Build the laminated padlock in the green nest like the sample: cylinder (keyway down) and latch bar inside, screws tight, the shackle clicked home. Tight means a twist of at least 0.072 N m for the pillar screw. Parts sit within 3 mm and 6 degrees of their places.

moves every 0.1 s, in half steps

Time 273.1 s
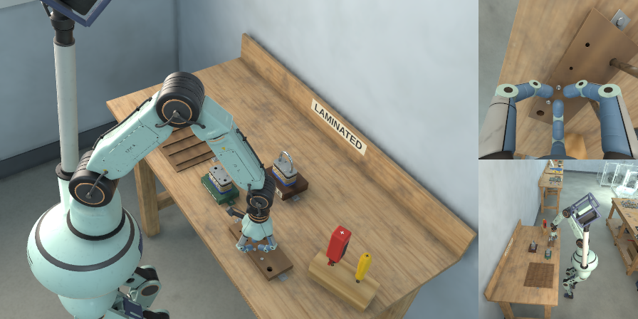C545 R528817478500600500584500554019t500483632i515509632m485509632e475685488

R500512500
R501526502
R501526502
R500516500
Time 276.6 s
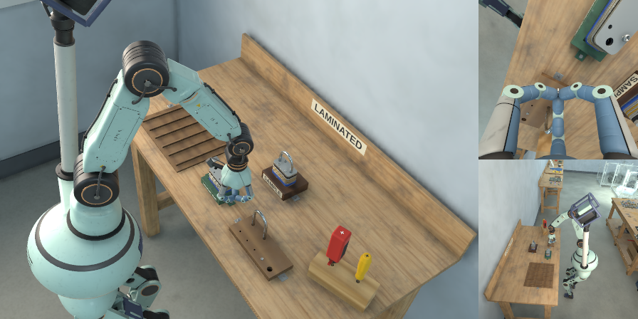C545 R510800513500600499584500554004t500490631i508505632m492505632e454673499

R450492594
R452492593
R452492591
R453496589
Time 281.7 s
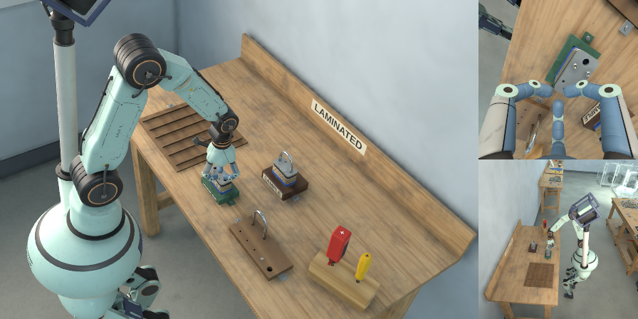C545 R500801534500600500584500554019t500482633i515509632m485509632e450672505

R553492405
R554492401
R554494399
R554494401
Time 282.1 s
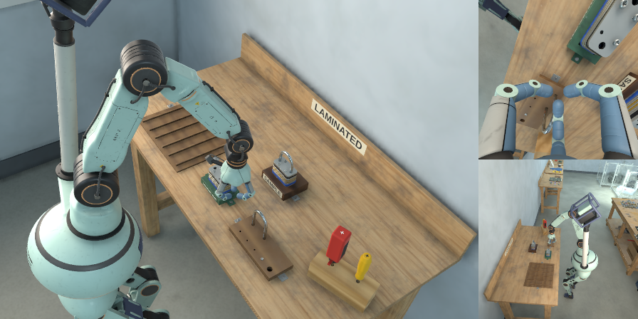C545 R512799510499600501584500554019t500482633i515509632m485509632e453672499

R554494401
R554492401
R554494401
R554500401
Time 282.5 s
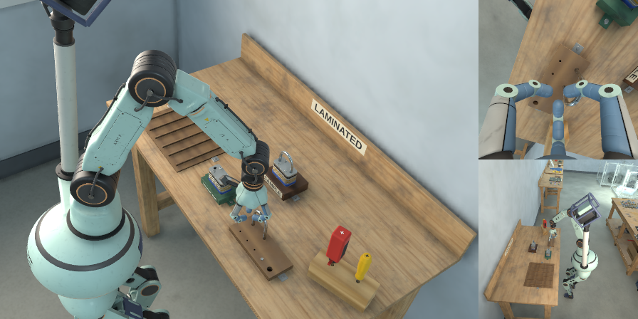C545 R524797488499600501584500554019t500482633i515509632m485509632e459675493

R551510410
R542530425
R534548439
R522560459
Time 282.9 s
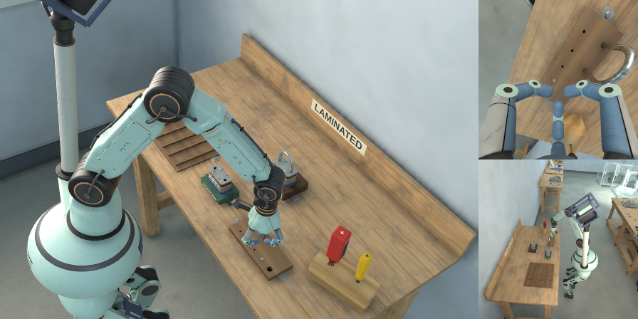C545 R532804472499600500584500554019t500482633i515509632m485509632e469681486

R514564474
R507560486
R505550495
R502530499
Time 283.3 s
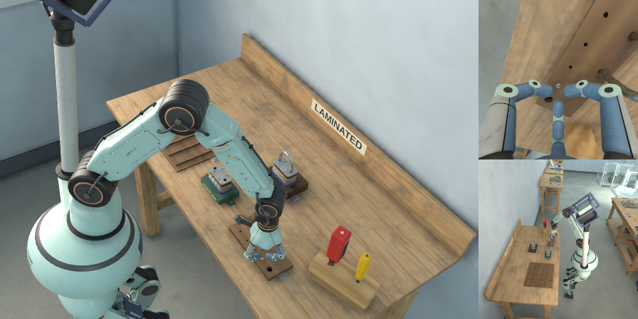C545 R533816470499600500584501554019t500482633i515509632m485509632e477687484

hold
hold
hold
hold
R500514500
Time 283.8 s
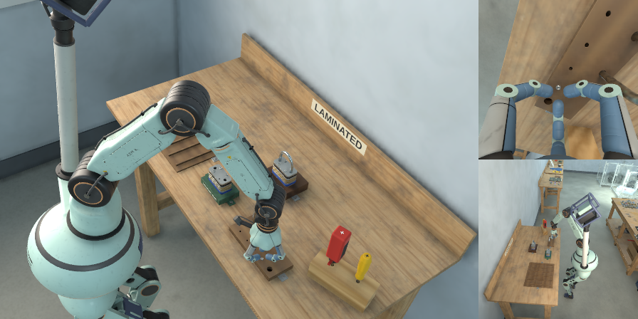C545 R533817470500600500584500554019t500482633i515509632m485509632e478688484

R500526500
R500526500
R500516500
R500508500499500498500
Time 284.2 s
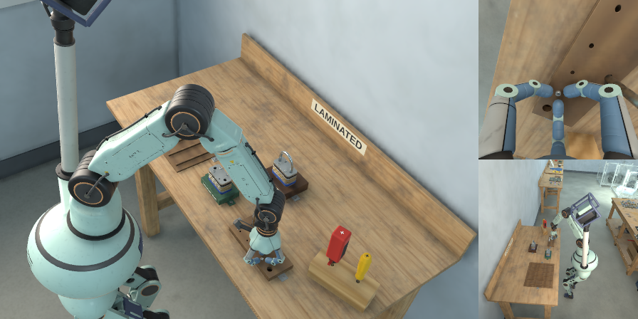C545 R533821470500600500584500554019t500482633i515509632m485509632e481690483

hold
hold
Rt500505500i496497500m504498500
hold
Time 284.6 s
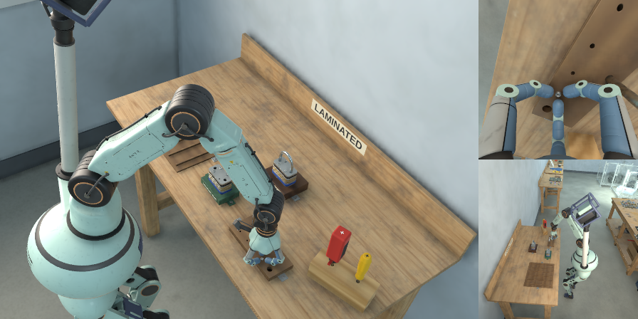C545 R533822470500600500584500554015t500485632i514508632m486508632e481690483

hold
Rt500504500i496498500m504498500
Rt500500499i499499499m501499499
Rt500502498i496498497m504497497
Rt500504497i493496495m507496495
Rt500505498
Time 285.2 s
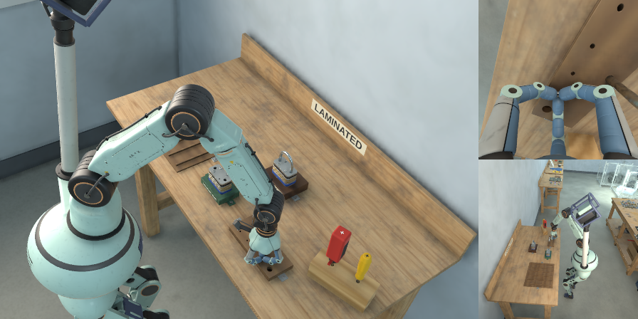C545 R533822470500600500584500554004t500489631i508505630m492505630e481690483

Ri495497498m504498498
Ri495497497m505497497
hold
hold
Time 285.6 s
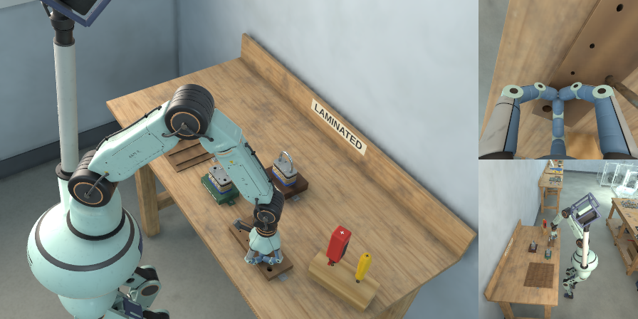C545 R533822470500600500584500554004t500490631i508505631m491505631e481690483

R500488500
R500474500
R500466500
R499464502
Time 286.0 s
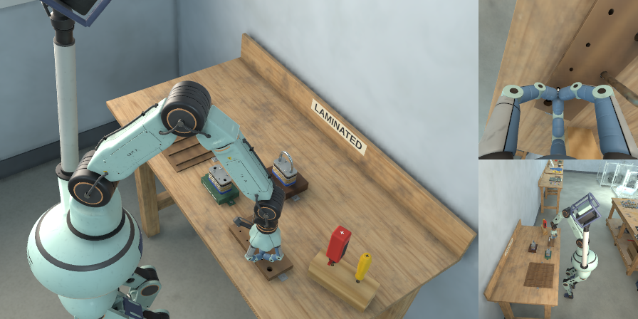C545 R533817470500600500584500554004t500490631i508505631m491505631e478688484

R499460502
R499456504
R496448507
R493444514
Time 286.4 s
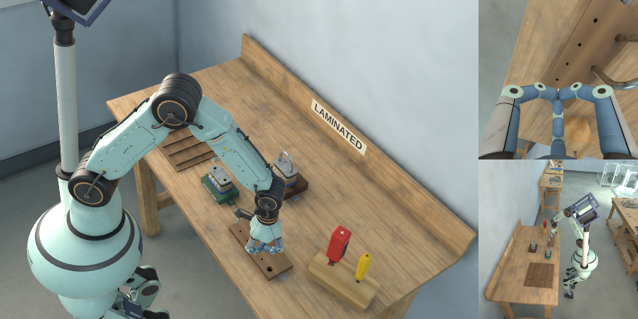C545 R533807471500600500584500554004t500490631i508505631m491505631e472683485

R483444531
R472452551
R460472575
R450492592
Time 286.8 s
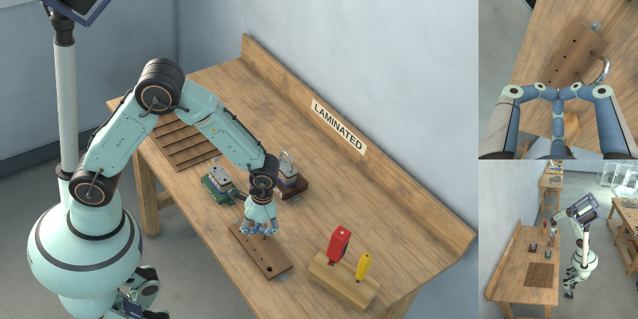C545 R527798481501600499584500554004t500490631i508505631m491505631e463676490

R446502599
R448502601
R448502601
R448502599
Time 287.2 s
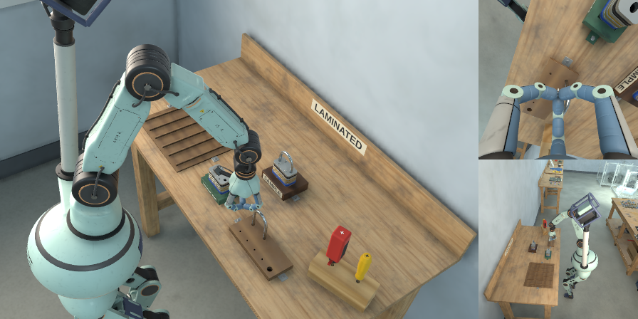C545 R516798503501600499584500554004t500490631i508505631m491505631e455673497

R446504601
R448504599
R449504596i494498496m506497496
R450506594502500501500
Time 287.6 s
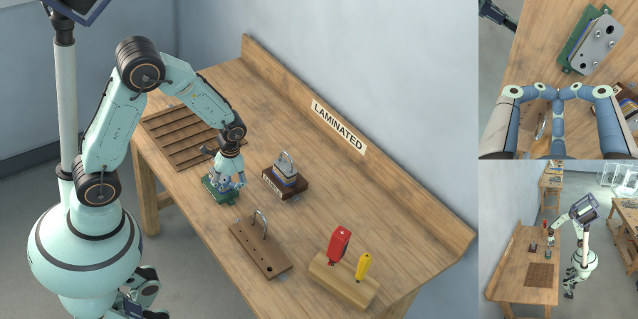C545 R505799525501600499584500554004t500490631i508505631m491505631e450671503

R462516574
R474524550
R488518524
hold
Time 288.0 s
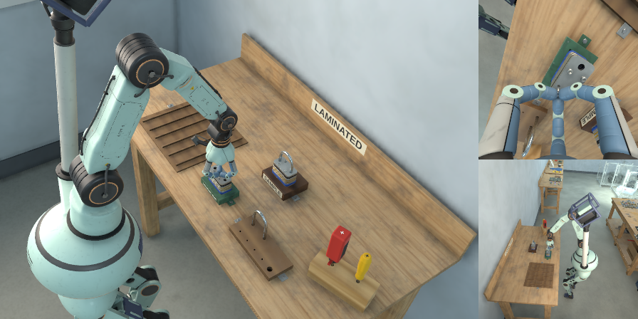C545 R499802536500600499584500554004t500490631i508505631m491505631e451673507

hold
R500500500
hold
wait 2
R499504502
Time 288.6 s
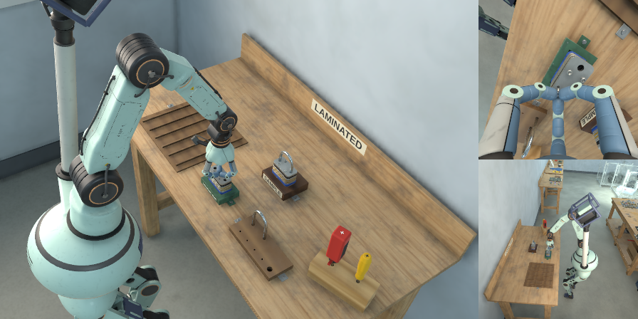C545 R499802536500600500584500554004t500490631i508505631m491505631e451673507

R497508503
R499508502
R500506500
R502504499
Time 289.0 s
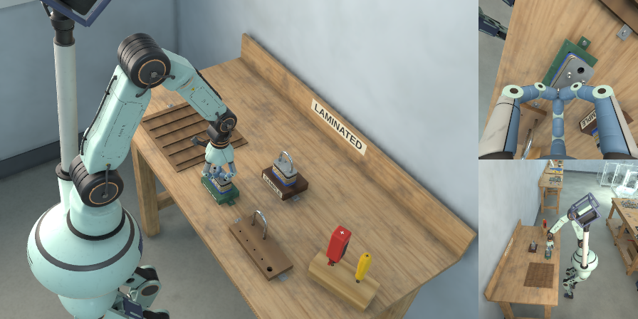C545 R499804537500600500584500554004t500490631i508505631m491505631e452673508

hold
R502502499
R502504499
R500504500
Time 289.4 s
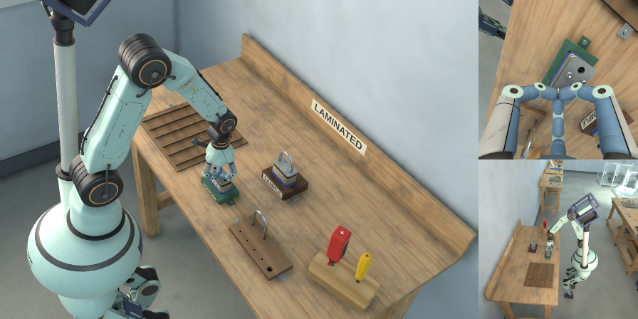C545 R499804537500600500584500554004t500490631i508505631m491505631e453674508

hold
R498504501
hold
hold
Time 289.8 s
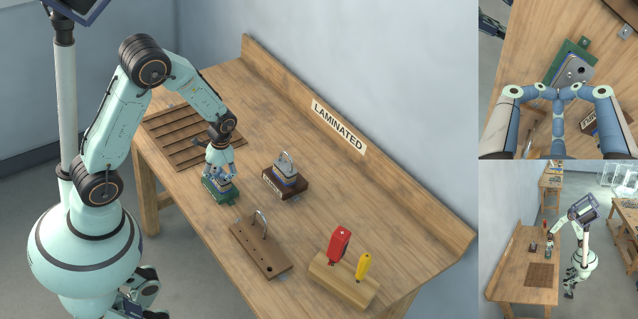C545 R499804537500600500584500554004t500490631i508505631m491505631e453673508

R500496500
R500486500
R500488500
hold
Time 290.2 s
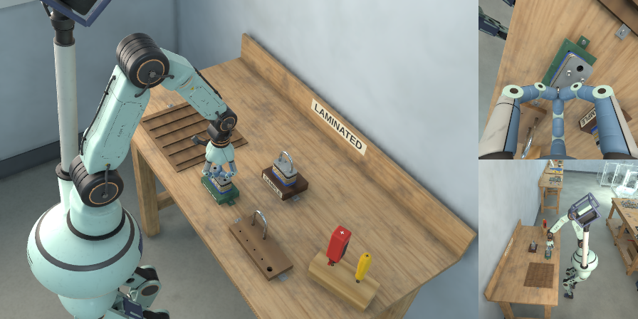C545 R499802537500600500584500554004t500490631i508505631m491505631e451673507

R500500500
hold
hold
R498504499
R498506499t500502499i494499496m507498495
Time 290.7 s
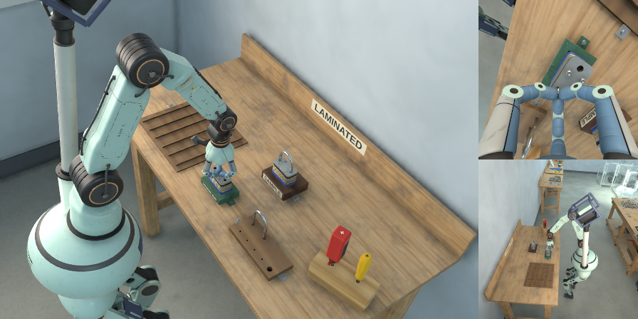C545 R499803537500600500584500554004t500490631i508505631m491505631e451673507

R500506500
R502506499
R502506499t500503498m506497496
Ri495497496m505497496
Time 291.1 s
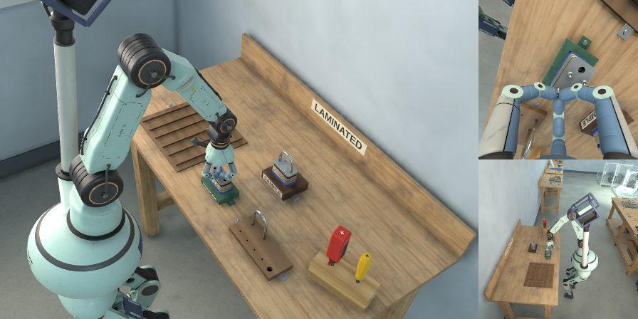C545 R499804537500600500584500554004t500490632i507506631m492506631e452673508

R502502499
R502504499
R500504500
R498502501
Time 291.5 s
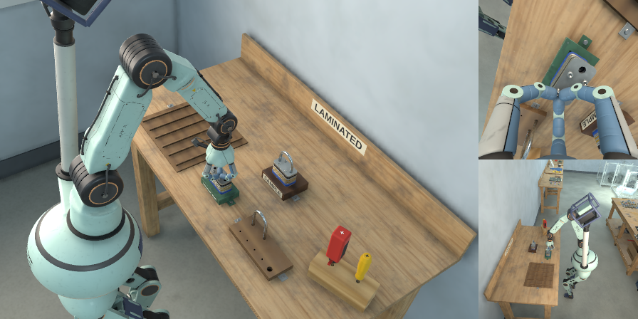C545 R499805537500600500584500554004t500489632i507506631m492505631e453674508

hold
hold
hold
R500506500
R500510500
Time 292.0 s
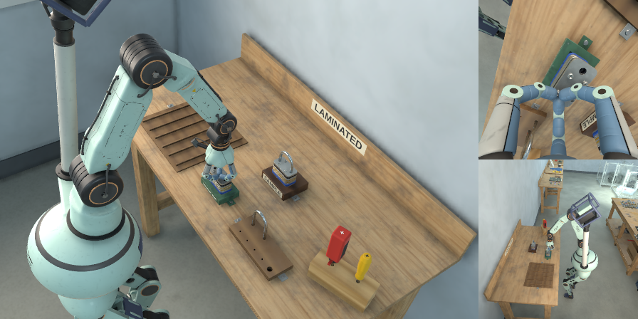C545 R499806537500600500584500554003t500490632i507505630m493506631e453674508

Rt500504497i496496497m505497497
Rt500503498i497497498m504497498
hold
Rt500498502i503502504m497502503
Rt500499501i502501502m498501502
Rt500497501i503502502m497502502
Rt500495500i506504502m494504502
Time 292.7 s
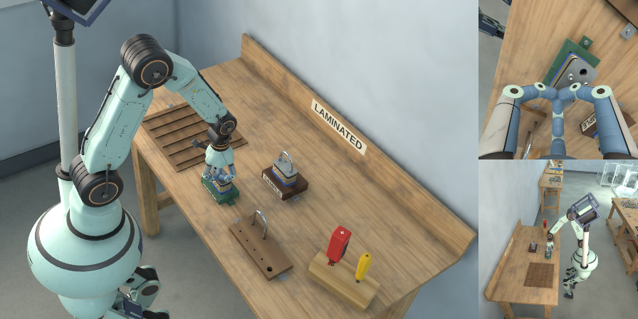C545 R499806537500600500584500554002t500490632i508504631m493504631e454674508

Rt500493501i507505502m493505502
Ri507504502m492505502
Rt500497500
Rm498501501
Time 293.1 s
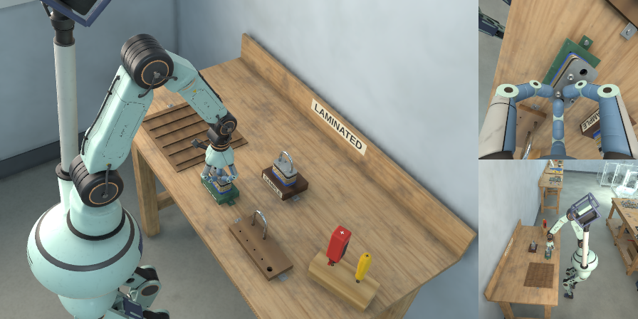C545 R499806537500600500584500554018t500483633i515509633m485509632e454674509

hold
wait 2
R500498500
R500486500
R500472500
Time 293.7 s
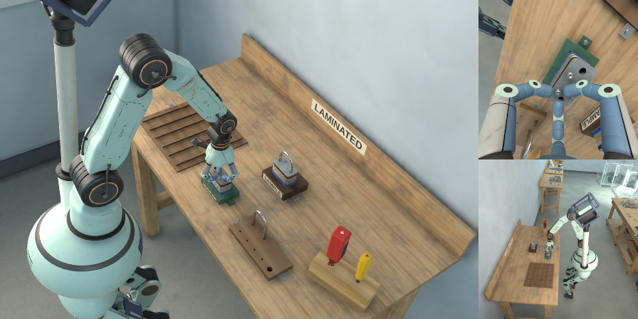C545 R499804537500600500584500554019t500483632i515509633m485509633e453674508

R500466500
R500468500
R500480500
hold
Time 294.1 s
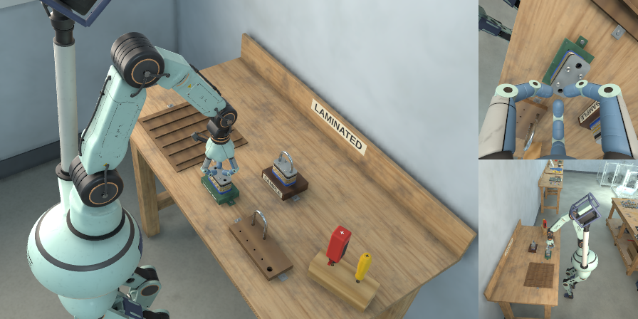C545 R499799537500600500584500554019t500483632i515509633m485509633e449671506

hold
hold
Rt500497503i502501502m498501502
Rt500484512i514508511m486508511
Rt500461517i534520517m466520517
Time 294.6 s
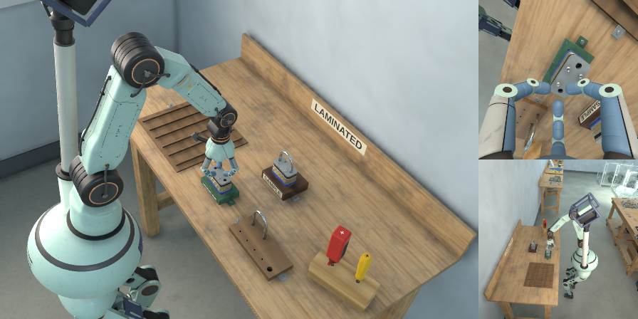C545 R499799537500600500584500554036t500474640i522513640m478513640e449671506

Rt500449512i548528512m452528512
Rt500453503i543525503m457525503
Rt500470497
hold
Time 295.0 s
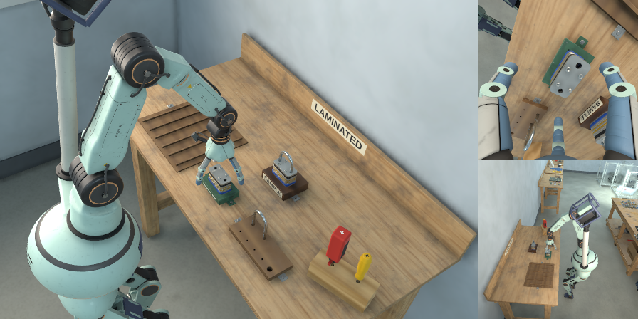C545 R499799537500600500584500554142t500420648i569540648m431540648e449671506

hold
hold
R511484489t500513500i490494499m510494499
R526468474500498500500
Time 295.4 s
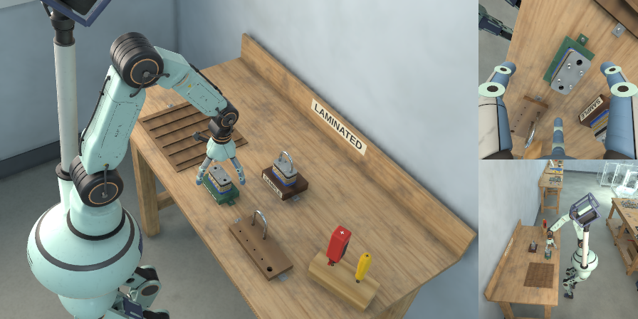C545 R501796535500600500584500554135t500425647i565538647m435538648e448671505

R542462462500496500500i491495499
R555466450500494500500t500507499i491495499m508495499
R565468441500494500500t500505500i489494500m510494500
R570468436500492500500t500505500i489494500m511494500
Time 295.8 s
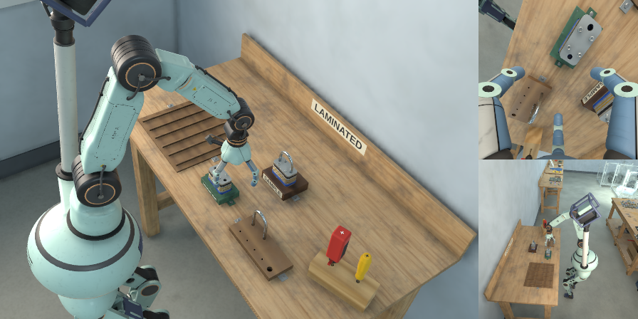C545 R512789524500600500581500558110t500435647i553531646m446531647e449671501

R571468433498492501500t500506500i489493500m511494500
R575468432498492499500t500507500i489494500m511494500
R575468432499494498500t500508500i489494500m511494500
R573470433499494498500t500508500i495497500m504497500
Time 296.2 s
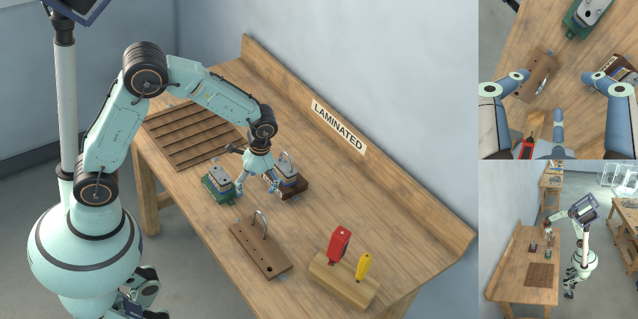C545 R528782508500600501578500562085t500443647i541524646m459524647e454673498

R575468432498492499500t500509500i496497500m504497500
R574468435498492499500t500509500m503498500
R573468433499492498500t500509500
R575468432499492498500t500501500i495497500m506497500
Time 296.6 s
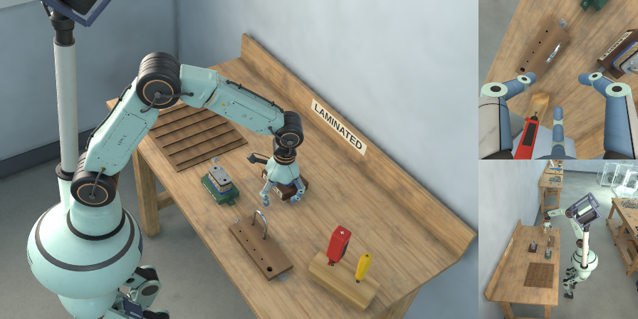C545 R544775494500600500574500567074t500454647i538522646m462522647e463677494

R575468432498492499500t500504500i499500500m501500500
R575470432498492499500i496498500m504498500
R575470432499492498500t500503500i501501500m498501500
R573468433500494500500
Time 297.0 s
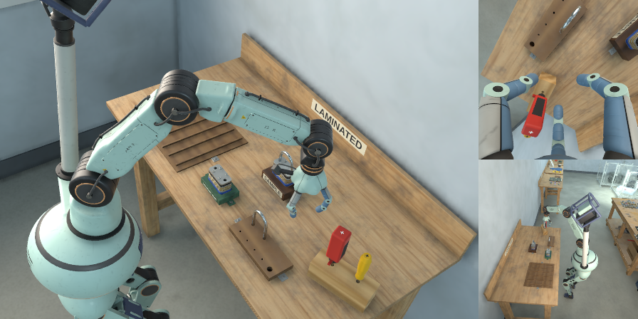C545 R560768478500600500570500571069t500456647i536521646m464521647e474684489

R573468433500494500500i502501500m498501500
R574472435499492498500
R572476437499492498500
R565482441499494498500
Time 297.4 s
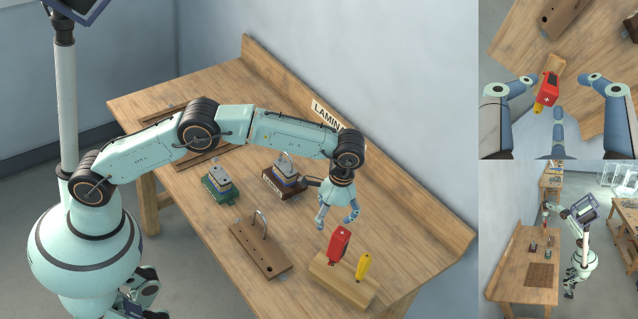C545 R575762464500600500566500575071t500456647i537521646m463522647e488698481

R552498453498496499500
R537514467498496499500
R521514484
hold
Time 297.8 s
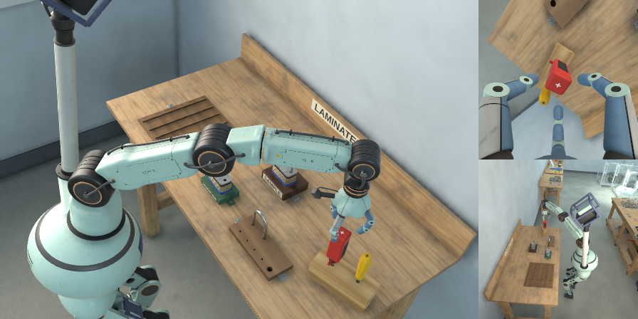C545 R582764458501600500564500577071t500456647i537521646m463522647e497713475

hold
hold
hold
R502522501
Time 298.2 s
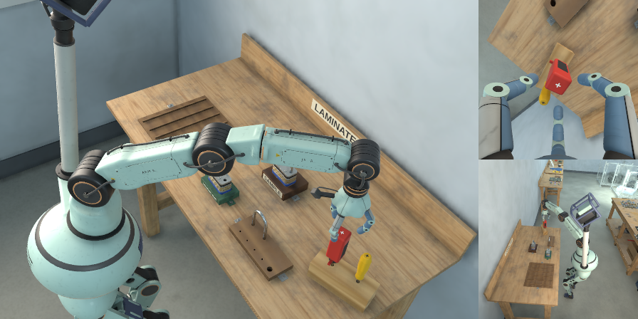C545 R582764458501600499564500577071t500456647i537521646m463522647e497712476

R501546502
R501558504
R501556504501498498500
R501554502
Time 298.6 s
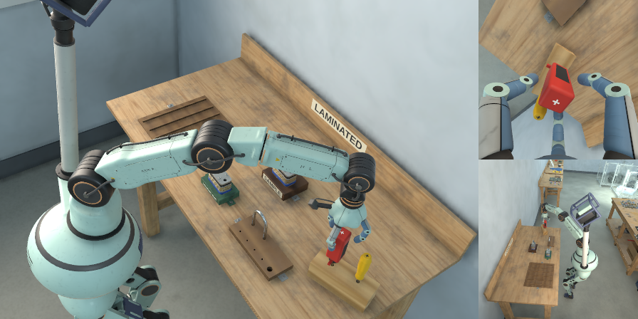C545 R582776459502600500564499577071t500456647i537521646m463522647e496711476

R500552500
R500548500
R500544500
R500526500
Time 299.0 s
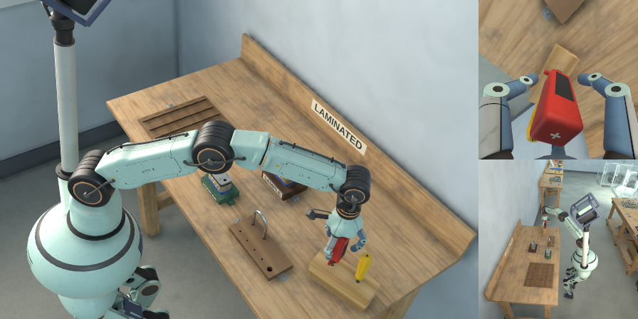C545 R582786459502600500564499577071t500456647i537521646m463522647e496712477

hold
hold
R500500500t500505500i496498500m504497500
hold
Rt500505500i496498500m504497500
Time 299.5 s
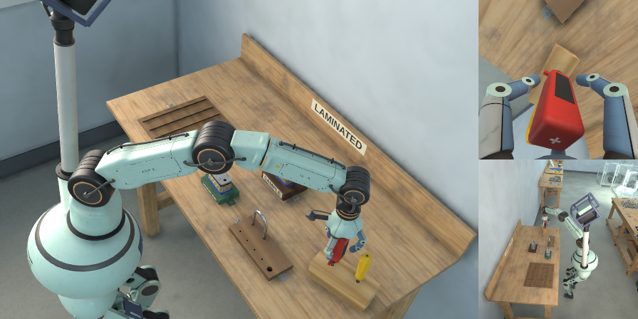C545 R582786459502600500564499577064t500460647i535520646m465520647e496712477

Rt500506500i496498500m505498500
Rt500506500i496498500m505498500
Rt500506500i496498500m505498500
Rt500506500i496497500m504497500
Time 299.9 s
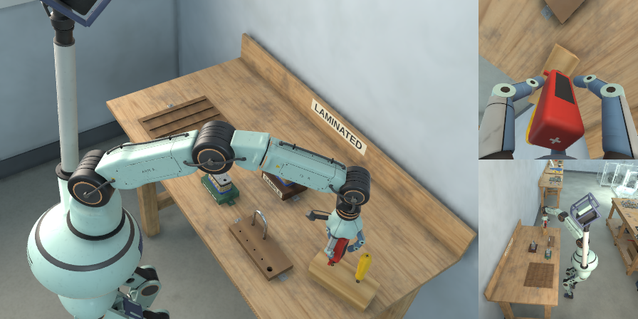C545 R582786459502600500564499577052t500467647i530518646m471517647e496712477

Rt500506500i496497500m504497500
Rt500506500i496498500m504497500
Rt500501500i496498500m500500499
Ri499499500m500500499
Rt500513495i486491494m516491494
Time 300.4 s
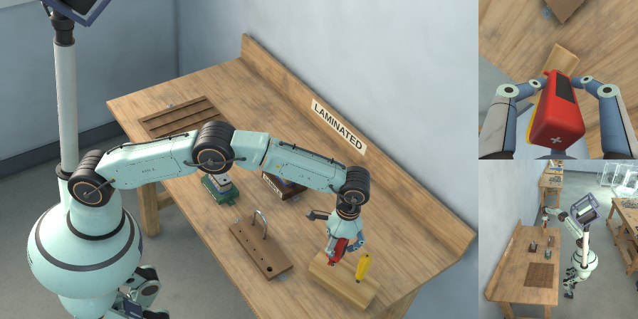C545 R582786459502600500564499577047t500470647i527516647m471517646e496712477

Rt500526488i472484485m531482484
Rt500534482i463479475m540477474
Rt500531483m538478475
Rt500530484i463480476
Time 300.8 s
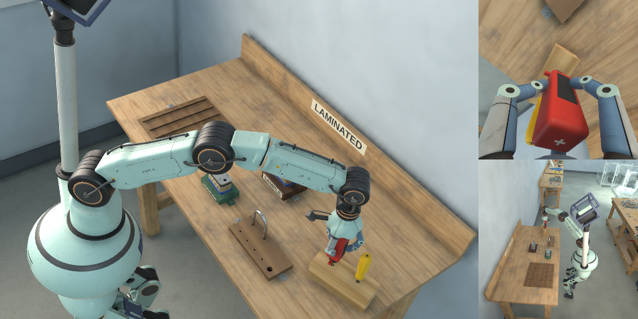C545 R582786459502600500564499577041t500475645i526514646m474516646e496712477

hold
Rm537477475
hold
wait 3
R498496501
